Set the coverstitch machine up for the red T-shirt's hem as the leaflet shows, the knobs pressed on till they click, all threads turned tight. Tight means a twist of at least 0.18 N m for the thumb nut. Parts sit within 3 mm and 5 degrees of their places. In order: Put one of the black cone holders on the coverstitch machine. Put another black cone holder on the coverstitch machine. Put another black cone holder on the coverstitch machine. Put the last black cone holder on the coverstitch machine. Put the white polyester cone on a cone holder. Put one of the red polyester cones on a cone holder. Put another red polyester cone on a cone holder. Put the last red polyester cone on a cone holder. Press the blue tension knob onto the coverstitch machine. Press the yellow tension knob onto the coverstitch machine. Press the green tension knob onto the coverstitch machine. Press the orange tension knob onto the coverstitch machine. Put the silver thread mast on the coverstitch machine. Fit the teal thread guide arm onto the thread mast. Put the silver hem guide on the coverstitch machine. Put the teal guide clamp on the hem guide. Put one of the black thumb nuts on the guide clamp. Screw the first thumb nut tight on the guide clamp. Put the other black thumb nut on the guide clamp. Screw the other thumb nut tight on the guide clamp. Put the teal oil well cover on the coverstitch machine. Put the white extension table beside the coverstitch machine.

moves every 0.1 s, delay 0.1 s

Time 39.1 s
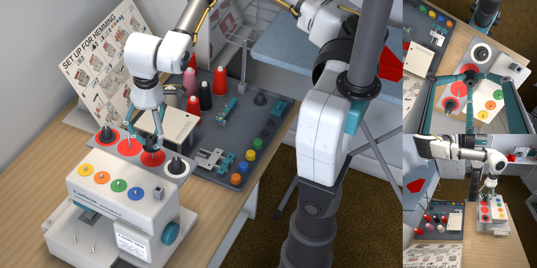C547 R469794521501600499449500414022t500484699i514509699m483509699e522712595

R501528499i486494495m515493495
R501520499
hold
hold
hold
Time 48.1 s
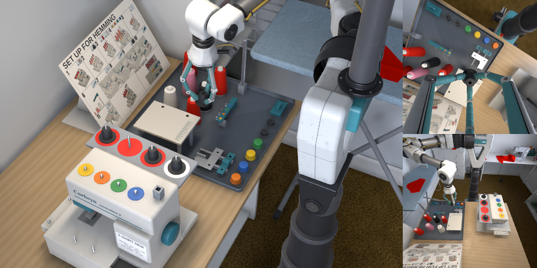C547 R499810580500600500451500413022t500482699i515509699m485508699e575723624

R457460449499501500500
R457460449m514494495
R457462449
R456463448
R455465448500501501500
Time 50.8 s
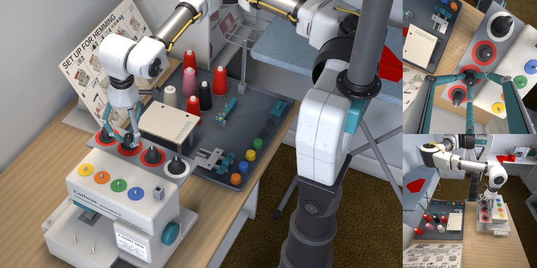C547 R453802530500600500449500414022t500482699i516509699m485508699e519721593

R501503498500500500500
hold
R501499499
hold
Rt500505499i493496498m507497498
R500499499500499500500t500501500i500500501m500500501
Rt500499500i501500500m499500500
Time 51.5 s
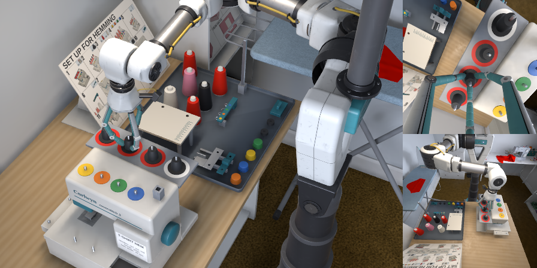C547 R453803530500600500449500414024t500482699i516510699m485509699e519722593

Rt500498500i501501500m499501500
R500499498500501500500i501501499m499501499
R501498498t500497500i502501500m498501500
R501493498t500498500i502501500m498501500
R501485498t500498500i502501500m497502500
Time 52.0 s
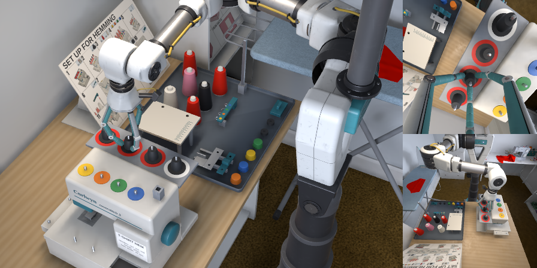C547 R453803530500600500449500414030t500478699i519511699m482510699e519722593

R500476499i502501500m497502500e500484501
R500469499t500498500
R502466506t500494500i505503500m495503500
R505465519t500492500i507504500m493504500
R508473536
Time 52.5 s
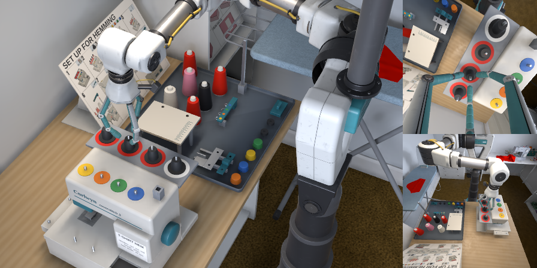C547 R453792532499600500449500414044t500471699i525514699m475514699e521715595

R511485551500499500500
R513501560
R514513564
R514522564501499500500e537512530
R515526562e536512527
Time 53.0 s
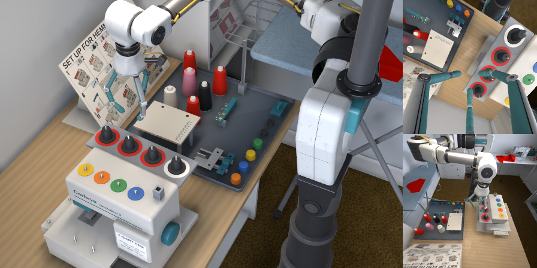C547 R457791552499600500450499414050t500469699i527516699m473516699e534716607

R515529561501499499500e535511524
R515531560
R516532560500499499500
R515532559
R516532559501499500500
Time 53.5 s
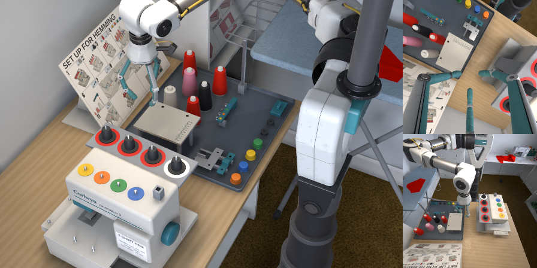C547 R463803577500600500451500413050t500469699i527516699m472516699e548722615

R516533559e529513513
R516534559501499500500
R516534559
R516535558
R515535558501499501500
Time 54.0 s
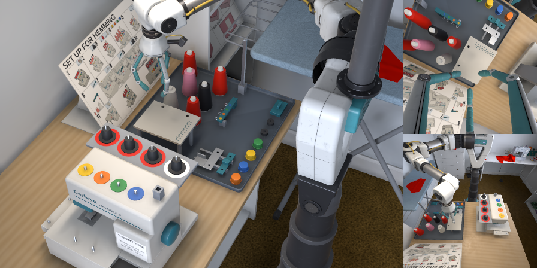C547 R469817602501600500452500412050t500469699i527516699m472516699e558727620

R515534557
R515534555501499500500e513511503
R513530547
R510526534
R506518521
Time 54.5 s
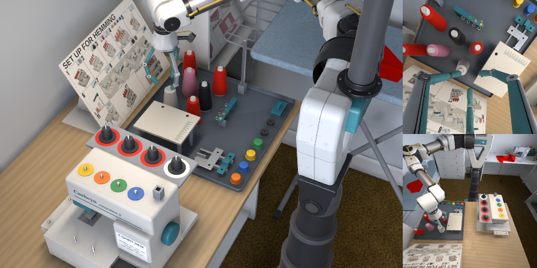C547 R475832625501600500453500412050t500469699i527516699m472516699e563732621

hold
hold
hold
hold
hold
hold
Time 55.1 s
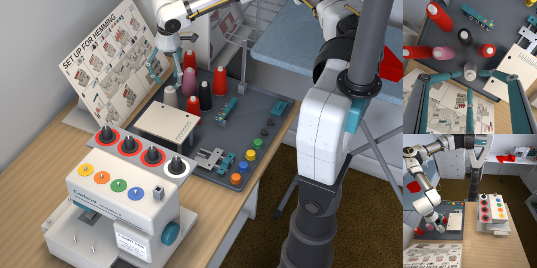C547 R476835628501600501453501412050t500469699i527516699m472516699e563733621

hold
R500506498
R500513498500499501500
R499524498
R499529498t500502500i498499500m502499500
R499529498t500504500i496498500m504498500
R499524498i496498500m504498500
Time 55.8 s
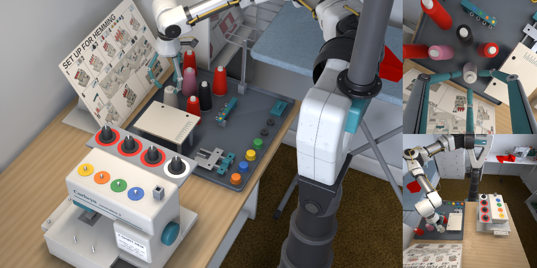C547 R476843627500600500454500411048t500470699i526515699m473515699e561737619

R500515499t500504500i496498500m504498500
Rt500504500i496498500m504498500
Ri496498500m504498500
Rt500499500i501500500m499500500
Rt500504499i495496498m506496498
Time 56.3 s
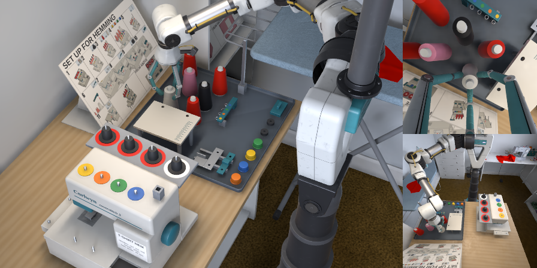C547 R475848628500600500454500411038t500474699i522513699m478513700e561740619

Rt500510497i488492496m513493496
Rt500514496i483490494m518490494
hold
R501494498t500512497i484490495
R501485498m516491495
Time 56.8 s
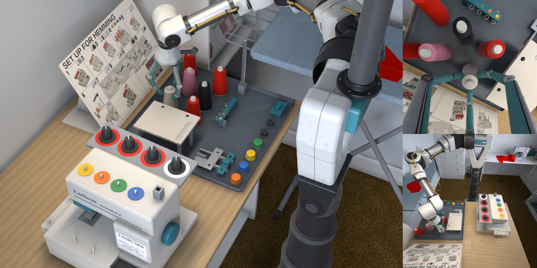C547 R475848628500600500454500411035t500476698i521512698m480512699e561740619

R500474498
R500464498e506484504
R501455493e509478506
R503446486499500500500e511475507
R505441475e513475507
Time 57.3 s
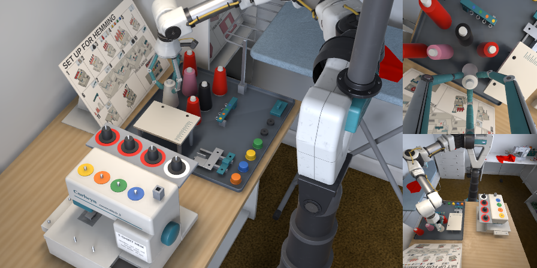C547 R475835626499600500454500411035t500476698i521512699m479512699e564733621

R509439464e515476507
R510442454500501500500e514478506
R511447447e509482504
R511452442e505484502
R511455439e502485501
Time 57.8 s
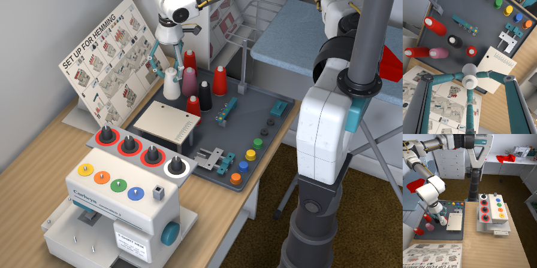C547 R478815611499600500453500412035t500476698i521512699m479512699e569724623

R510458437500501499500e498485500
R510460436e493484499
R509460436
R508460436
R507460435499501500500
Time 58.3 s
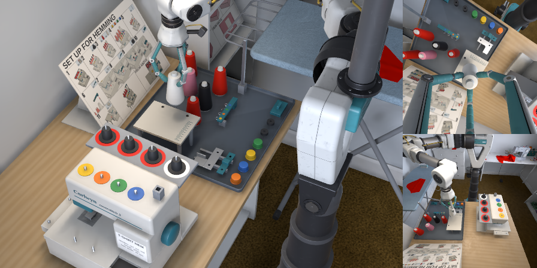C547 R482797584499600501452500412035t500476698i521512699m480512699e566718622

R506460435
R505460435
R504460435500501500500e471476487
R504461435
R504462434
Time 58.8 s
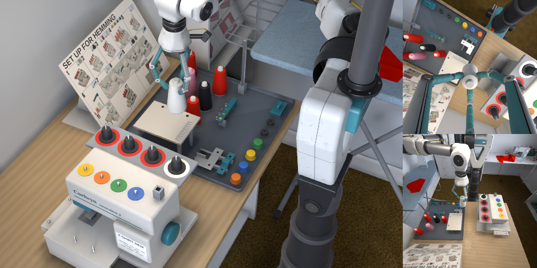C547 R484781559499600501451500413035t500476698i521512699m480512699e554709618

R503463433500501499500
R502464433
R502467431
R502472430499501500500e461476467
R502482429e461480465
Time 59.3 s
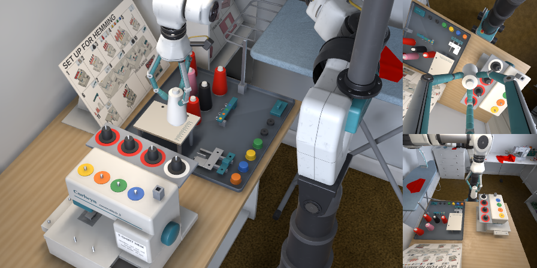C547 R485768532500600501450501413035t500476698i521512699m480512699e537699606

R502495431
R502509443
R501519460
R501519478
R502513491
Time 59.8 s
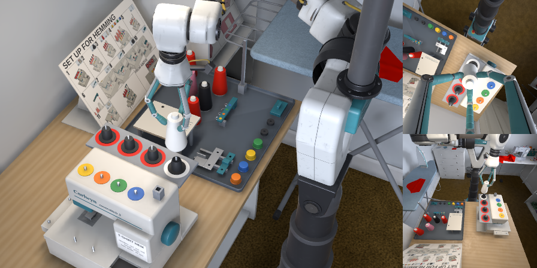C547 R485770512500600501449500414035t500476698i521512699m479512699e524697594

hold
hold
hold
R500499498
hold
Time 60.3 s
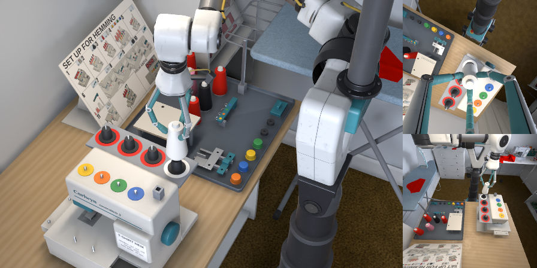C547 R485772511499600500449500414035t500476698i521512699m479512699e524698594

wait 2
R499505498501500500500
R499512498
R499521498
R499527498501500500500
R500529498
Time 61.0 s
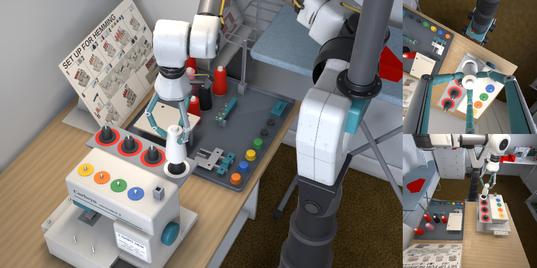C547 R484778511500600501449500414035t500476698i521512699m479512699e522702594

R501527498
R501518498
hold
hold
hold
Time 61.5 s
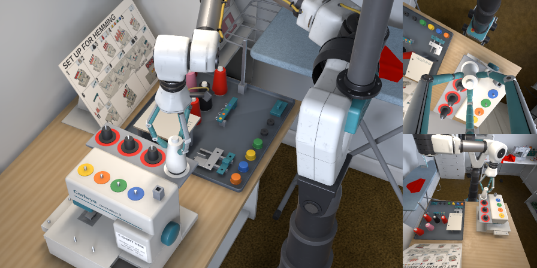C547 R484785511500600501449501414035t500476698i520512699m479512699e521706594

hold
R500500499t500506499i492495498m509496498
Rt500501500i500500501m500500501
Rt500499500i501500500m499500500
Rt500499500i501501500m499501500
R501499498t500498499i501501499m499501499
R501497498t500497500i502501500m498501500
R501489498t500497500i503501500m497501500
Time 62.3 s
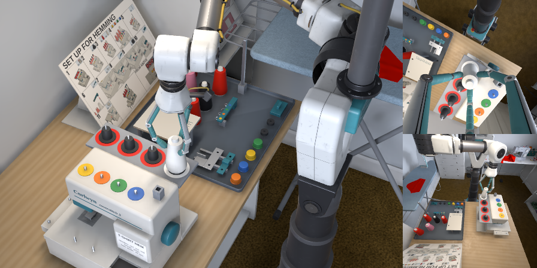C547 R484785511500600501449501414040t500473698i523514699m477513699e521706594

R500480498i503501500m497502500
R500472499t500498500i503501500m497502500e505480500
R501468502t500498501e508479503
R502468516500501500500
R504472532500502500500i501501501
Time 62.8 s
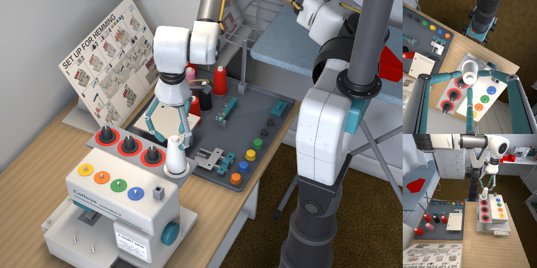C547 R484777512499600501449501414049t500469699i527515699m473516699e523700594

R505486549500503500500
R506502559500503500500
R506517563500503500500
R506526563500503500500
R506532561501504500500
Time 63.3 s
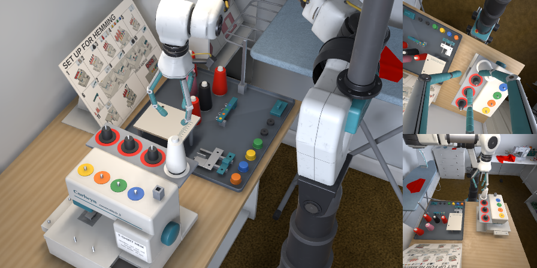C547 R486776535499600500446500416050t500469699i528516700m473516699e540703609

R506535559501504500500e545523529
R506536558501504500500
R506537558501504500500
R506537558500504500500
R506537559500504500500
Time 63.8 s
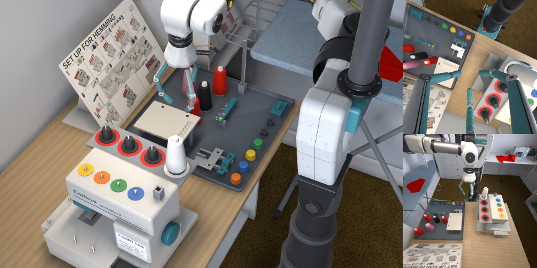C547 R489791559500600500441500419050t500469699i528516700m473516699e557713619

R506537558500504500500
R507537559501504500500
R507537558501504500500e535516509
R507538558501504500500e534513508
R507538558501504500500
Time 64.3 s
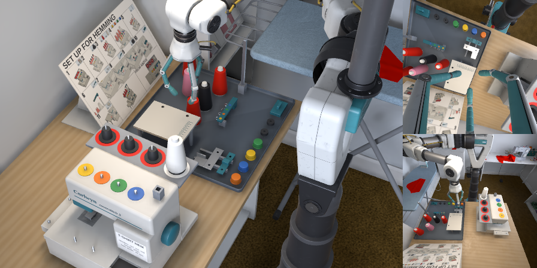C547 R491805580500600500437500422050t500469699i528516700m473516699e572720624

R507539557501504500500
R506539557501504500500
R506541555500503500500
R506543551500503501500
R506544545
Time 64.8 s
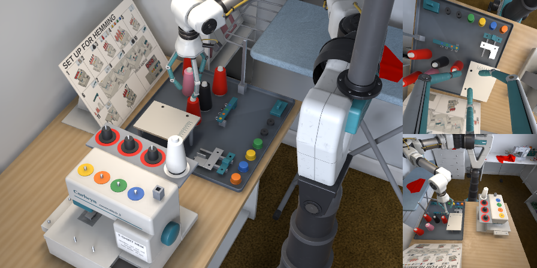C547 R493821604501600500433500425050t500469699i528516700m473516699e580727625

R505539532501502501500e503512499
R503531520
R501519508
hold
hold
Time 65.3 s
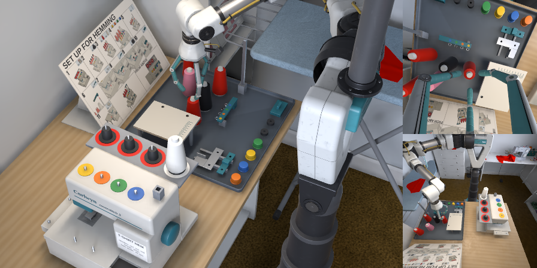C547 R495835615500600500432500427050t500469699i528516700m473516699e581730625

hold
hold
hold
hold
R501506498
R500513498
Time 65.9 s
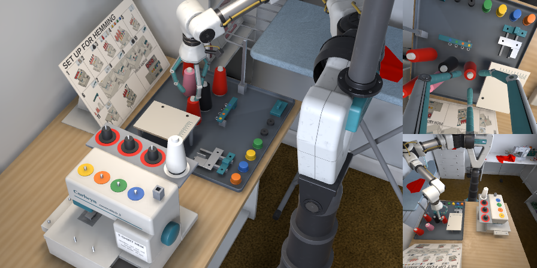C547 R495835615500600500432500427050t500469699i528516700m473516699e581730625

R500524498500500499500
R500529498t500502500i497498499m502499500
R500529498t500505500i495497499m503498500
R500524498i495497500m503498500
R500514499t500505500m503498500
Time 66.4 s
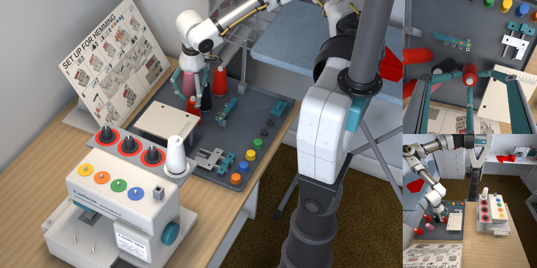C547 R495846615501600500432501427041t500473699i523513699m476514699e578735624

Rt500505500i496498500m503498500
R500501499t500505500i496498500m503498500
Rt500499500i499500500m499500500
Rt500505498i494496498m506496498
Rt500510497i488492496m513492496
Rt500514496i483489494m518490495
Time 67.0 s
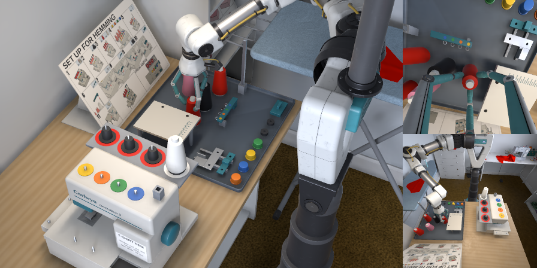C547 R494848615500600500432500427035t500477699i520512699m478513699e577736623

hold
R501494499
R501486498
R500475498m516490495
R500466498e506486503
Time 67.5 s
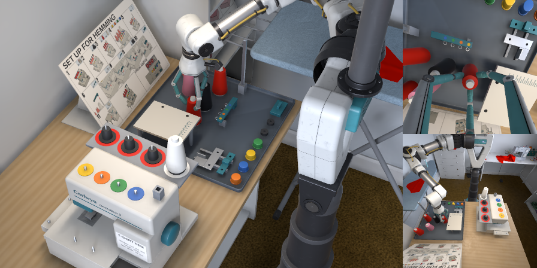C547 R495846615501600500432501427034t500477699i520512699m479513699e578735624

R498456497e508480504
R498447495
R493439490
R488436483
R480438474
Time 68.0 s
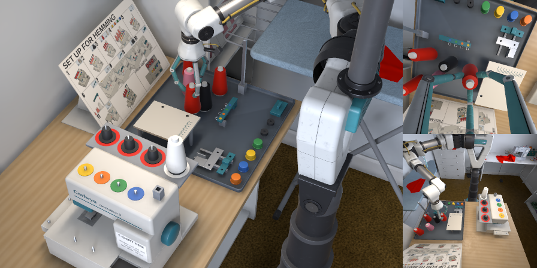C547 R493828613500600500432500427034t500477699i520512699m479512699e580727625

R473444465500501499500e476482497
R468451457e465483494
R465457453e461483492
R464460451500501500500e457484490
R463460451e457483487
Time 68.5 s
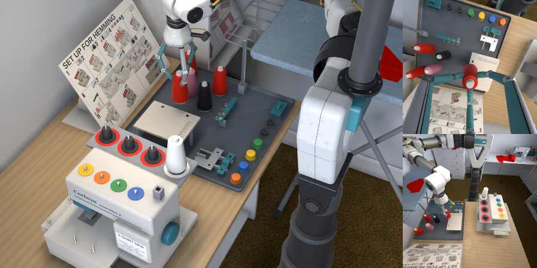C547 R482807599501600500431501427034t500477699i520512699m479512699e567720623

R464459451500501500500
R465457451499501500500
R466457451
R466457452500501500500
R466456452500501500500
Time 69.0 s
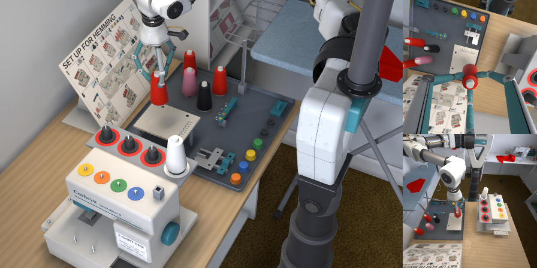C547 R467791580501600500430500428034t500477699i520512699m479512699e549713616

R466456451e459477473
R466456451500501500500
R466458450500501500500
R465460449
R464465448500501501500
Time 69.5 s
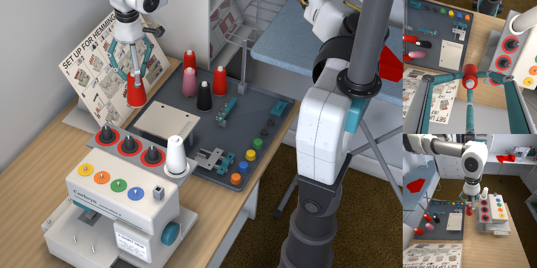C547 R453775561501600500429501429034t500477699i520512699m479512699e531704603

R462474448500501501500i483491494m516489494e459486457
R463489448e460494456
R469504456e467499462
R479515469e477508475
R489517483
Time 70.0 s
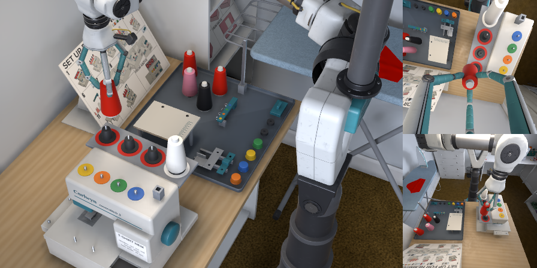C547 R439769542501600500429501430034t500477699i520512699m479512699e517701587

hold
R500505497
hold
hold
hold
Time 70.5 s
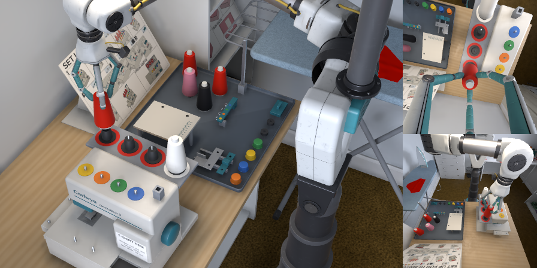C547 R437773539501600500429500430034t500477699i520512699m479512699e516703586

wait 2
R501504498501500501500
R501510497502500501500
R502519497
R501526498t500512497i484490495m517490494
R501529498
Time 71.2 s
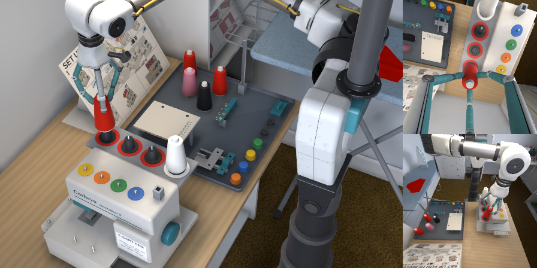C547 R437779539500600502429501430034t500477699i520512699m479512699e515705587

R501527499
R501518498
hold
R501502498
hold
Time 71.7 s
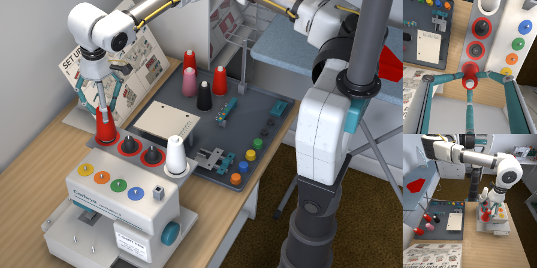C547 R437785539500600501429501430034t500477699i520512699m479512699e515710587

hold
Rt500506499i492495498m509495498
Rt500500499i500500501m500500501
Rt500499500i501501500m499500500
Rt500499500i501501500m499501500
Rt500498500i502501499m499501499
R500496498t500498500m498501500
R500489498t500495500i505503500m496502500
R500479498e502487499
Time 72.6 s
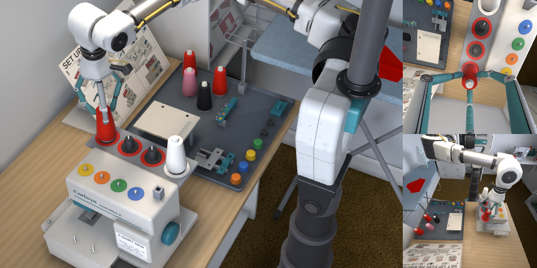C547 R437785539500600501429501430041t500473699i523513699m476514699e515709587

R501470499t500497500
R504465502t500498500
R513466515500501500500
R523472530500502500500
R533484545
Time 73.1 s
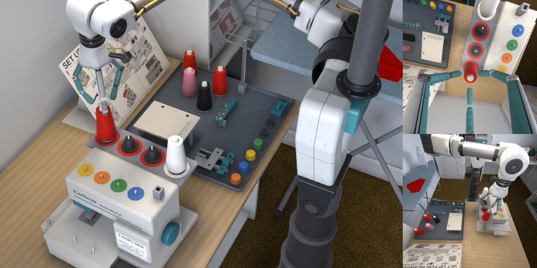C547 R438774541499600501428501430049t500468699i527516699m473515699e519703590

R539496553500503500500e544500545
R542508556e547504545
R542517556500503500500
R541524554500503499500
R541530553500503499500
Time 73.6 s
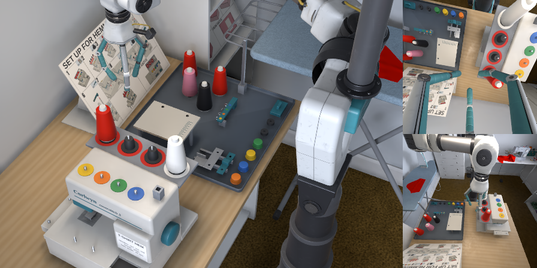C547 R454774563499600501426500433049t500468699i527516699m473515699e537705608

R539532552500503499500
R539532552500503500500e550517529
R540531552500504500500
R540530552
R540530553500503500500
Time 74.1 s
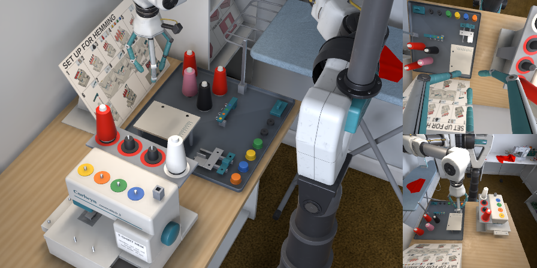C547 R471788587499600501423500437049t500468699i527516699m473515699e557712619

R540530553500503499500
R540530553500504499500
R540529553501504499500e548513511
R540530554501504500500e548511509
R540530553501503500500e546511506
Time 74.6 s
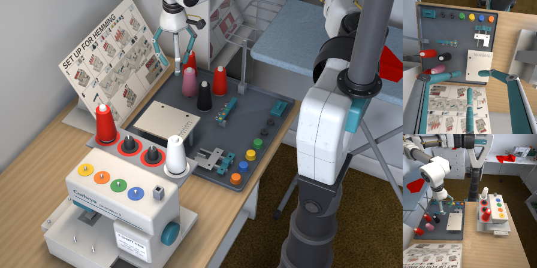C547 R487801609500600500420500440049t500468699i527516699m473515699e577718625

R540530553500503500500e543510505
R540531553500503500500
R540532553500503500500
R539533552500503500500
R539534551501503500500
